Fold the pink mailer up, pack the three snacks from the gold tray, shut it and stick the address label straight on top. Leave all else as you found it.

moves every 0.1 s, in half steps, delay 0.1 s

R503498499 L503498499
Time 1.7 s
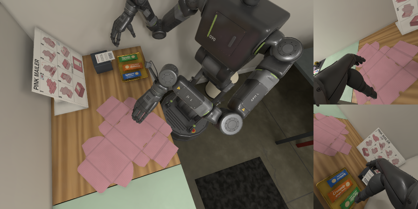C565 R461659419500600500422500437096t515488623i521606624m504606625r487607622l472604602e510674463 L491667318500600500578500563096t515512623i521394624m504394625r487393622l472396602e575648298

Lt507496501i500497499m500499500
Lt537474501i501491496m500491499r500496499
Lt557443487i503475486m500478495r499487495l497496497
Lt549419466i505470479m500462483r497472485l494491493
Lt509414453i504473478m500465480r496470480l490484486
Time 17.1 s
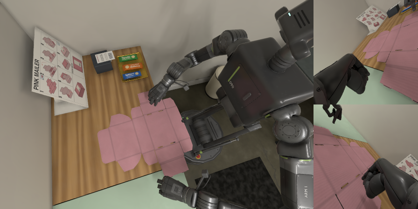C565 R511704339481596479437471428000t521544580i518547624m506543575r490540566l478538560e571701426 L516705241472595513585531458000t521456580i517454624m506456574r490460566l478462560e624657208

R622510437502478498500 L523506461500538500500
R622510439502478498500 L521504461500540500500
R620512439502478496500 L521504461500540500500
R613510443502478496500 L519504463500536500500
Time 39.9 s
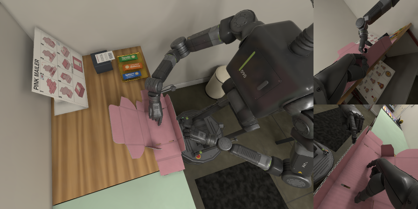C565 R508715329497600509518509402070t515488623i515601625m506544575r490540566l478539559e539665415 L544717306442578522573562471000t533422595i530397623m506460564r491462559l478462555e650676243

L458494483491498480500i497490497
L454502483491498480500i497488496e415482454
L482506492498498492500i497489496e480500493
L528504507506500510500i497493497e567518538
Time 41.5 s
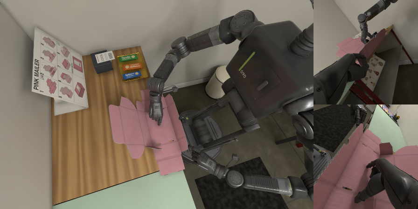C565 R509715329499600509508509401069t515488623i516600625m506544575r490540566l478539559e540666417 L558721273457585531569553451000t533422595i529390621m506460564r491462559l478462555e663663235

Le500500498
L496498502
Ri501491502
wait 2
Ri500492502
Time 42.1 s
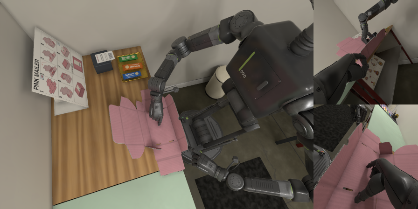C565 R510715330498600509508509401070t515488623i516601625m506544575r490540566l478539559e541666417 L558721273457585531569553451000t533422595i529390621m506460564r491462559l478462555e663663235

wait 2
R502524510512508498500 L476490495498500498500
R506524510510516498500i500492501 L454480489498504498500
R506524508510520500500i500493501 L436476490500516500500
R508524508512520500500 L432480496500526500500
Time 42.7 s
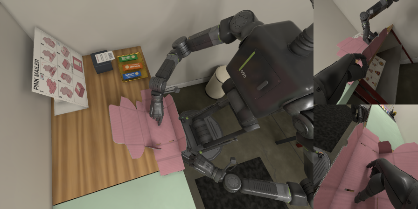C565 R511715329500600509500509400069t515488623i516601625m506544575r490540566l478539559e542667418 L551718271458585533566553447000t533422595i529391622m506460564r491462559l478462555e655663230

R510524510512524500500i500492502 L432480514500520498500
R510524510512526498500i500491502 L441482534500510498500
R510524510512524498500i500491502 L455486551i499498499
R506524508512518500500 L472488559
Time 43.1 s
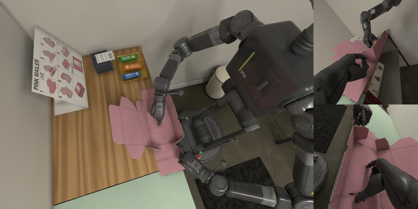C565 R513715329502600509484509402069t515488623i516600625m506544575r490540566l478539559e545669420 L539715277463585536561552440000t533422595i529392622m506460564r491462559l478462555e642666228

R504526510 L488492560
R502526510512504498500 L499498548
Ri499492502 L502500494i501498499
L504496436500498500500
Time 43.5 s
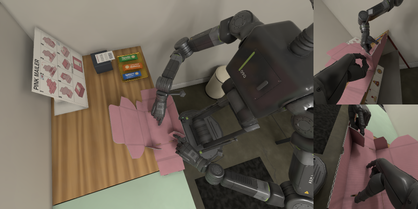C565 R513715329501600508481508402069t515488623i516600626m506544575r490540566l478539559e546670420 L538714285462585536561552441000t533422595i528390621m506460564r491462559l478462555e640667228

Ri499492501 L522498413502494502500i501499500
L542500421504490504500i501500501
Ri499494501 L562500440506482508500i500501501e591484520
Ri499492502 L573496456508472512500e607488543
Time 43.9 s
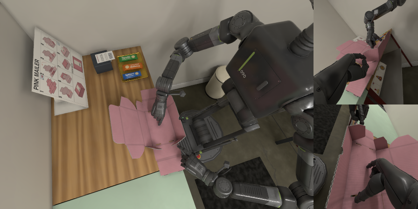C565 R513715329501600508481508402069t515488623i516599625m506544575r490540566l478539559e546670420 L546713268457583536564556447000t533422595i529389621m506460564r491462559l478462555e653663229

Ri499491502 L577496464508468512500
R498524510i499493501 L571496466508470512500i500501500
L543500479504480508500
Ri499494501 L514500492
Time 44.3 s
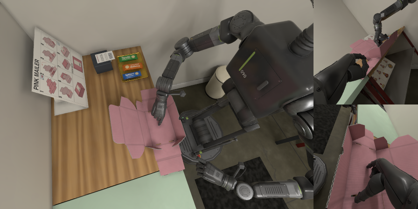C565 R514715329501600509481509402069t515488623i515600625m506544575r490540566l478539559e546670420 L561712262444577530568564463000t533422595i529390622m506460564r491462559l478462555e673663243

Ri500492502
Ri500491502
Ri499492502
Ri499493501
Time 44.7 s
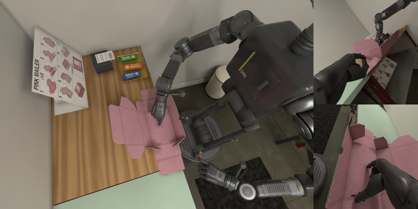C565 R513715329501600509481509402069t515488623i515599626m506544575r490540566l478539559e545670420 L561712261443577530568564464000t533422595i529390622m506460564r491462559l478462555e673663244

Ri499494501 L498500502
hold
L496500502
L496500502
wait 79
Ri500493501
hold
hold
hold
hold
Ri499492502
hold
hold
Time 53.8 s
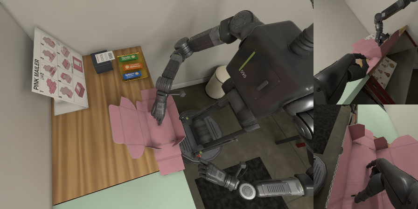C565 R513715329501600509481509402069t515488623i516600625m506544575r490540566l478539559e545670420 L560712262443577530568564464000t533422595i529390622m506460564r491462559l478462555e673663244

Ri499491502
Ri499492501
hold
hold
hold
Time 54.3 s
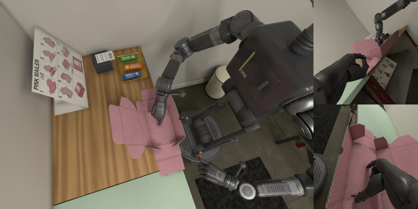C565 R513715329501600509481509402069t515488623i515599625m506544575r490540566l478539559e545670420 L560712262443577530568564464000t533422595i529390622m506460564r491462559l478462555e673663244

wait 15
Ri500492502
hold
hold
Ri500491502
hold
Ri499492501
hold
hold
hold
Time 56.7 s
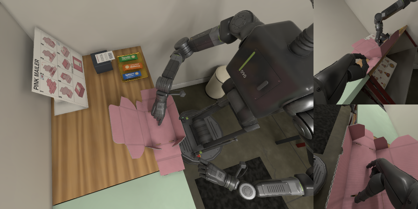C565 R513715329501600509481509402069t515488623i515599625m506544575r490540566l478539559e545670420 L560712262443577530568564464000t533422595i529390622m506460564r491462559l478462555e673663244

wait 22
L498504500500498500500
R504526514 L508524496502486504500
R510526516 L520546491504472508500
R514524516 L524560493504466512500
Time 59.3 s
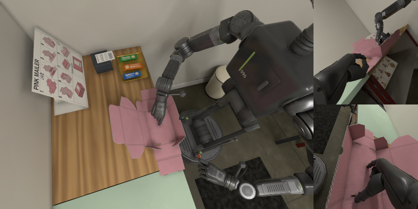C565 R514715329501600508481509402069t515488623i514600625m506544575r490540566l478539559e546670420 L562715261440575527569566469000t533422595i529390622m506460564r491462559l478462555e676667254

R514524516 L518564494504468514500e503546620
R512522512i503489503 L500580496504474516500e467556605
R508522510 L480586501504480516500e438560584
R502522506 L480558505502488512500e451540549
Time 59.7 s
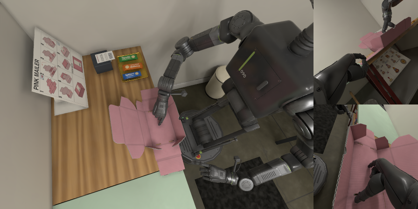C565 R515716330501600509479509403071t515488623i511605623m506544575r490540566l478539559e547670421 L563733259426566514565575488000t533422595i529390622m506460564r491462559l478462555e670679276

R500522506i505485504 L490520502e480514517
Ri505486504
R502522508i506487504
Ri506487504
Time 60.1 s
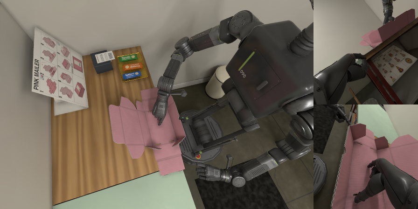C565 R515715330501600509480509402071t515488623i513604624m506544575r490540566l478539559e546670421 L562735259424564513563577489000t533422595i529390622m506460564r491462559l478462555e668681278

Ri506488503
Ri505488503 L498500500
Ri505488503
Ri505487504
hold
